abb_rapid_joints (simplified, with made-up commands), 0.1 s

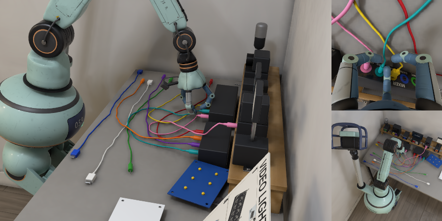R joints -4 20 118 -11 18 -67, 455 27 24, 23 -2 -97, 15 99 1, 24, tips 0 -19 133, 17 10 133, -17 11 133. Torso joints 180. Base. Camera 602 -1222 652, -18 88 -45, 98 22 3
MoveAbsJ [-4.5,20.5,117.9,-10.6,17.8,-67.3], v10, fine, tool0;
g_MoveTo 23.7;
Set_thumb [0.0,-19.4,132.7];
Set_index [17.2,10.0,132.7];
Set_middle [-17.1,10.9,132.6];
Set_torso [180.2];
Set_base [0.0,0.0,0.0];

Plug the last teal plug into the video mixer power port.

MoveAbsJ [-4.7,17.9,118.9,-9.9,19.5,-67.7], v150, fine, tool0;
g_MoveTo 23.8;
Set_thumb [0.0,-19.0,132.6];
Set_index [17.2,9.9,133.0];
Set_middle [-19.1,9.3,133.6];
